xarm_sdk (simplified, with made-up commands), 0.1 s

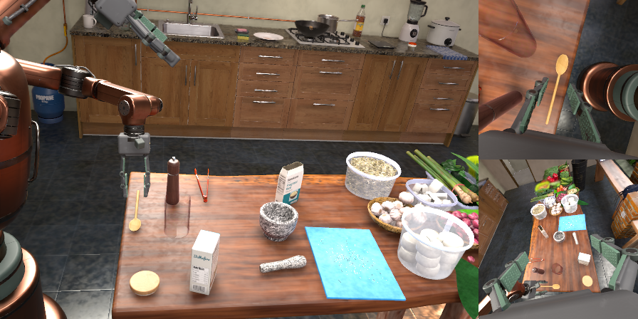R 414 -480 612, 71 -25 -66, -37 -93 -5, 138. L 459 -232 96, -12 -25 -96, -85 53 -3, 50. Camera -106 -1293 873, 61 64 -47, 76 -64 10
right.set_servo_cartesian([414.2, -480.4, 612.3, -176.0, -48.7, -24.7])
right.set_gripper_position(850)
left.set_servo_cartesian([458.6, -231.7, 95.7, -178.2, -16.1, -122.3])
left.set_gripper_position(307)

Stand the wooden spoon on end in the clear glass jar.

right.set_servo_cartesian([414.1, -480.5, 612.4, -176.1, -48.7, -24.7])
left.set_servo_cartesian([457.9, -233.8, 81.4, -178.2, -16.1, -122.3])
